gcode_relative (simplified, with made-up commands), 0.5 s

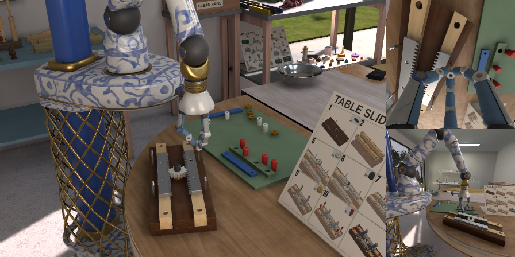R 414 -205 858, 0 0 -100, 90 44 0, 11, tips 0 -13 146, 12 7 146, -12 6 146. Base. Camera 937 -1207 1426, -43 80 -42, 89 45 -4

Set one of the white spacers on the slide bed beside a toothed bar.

G91 G1 X0.1 Y0.1 Z-11.2 A0.0 B0.0 C0.0 S0.0
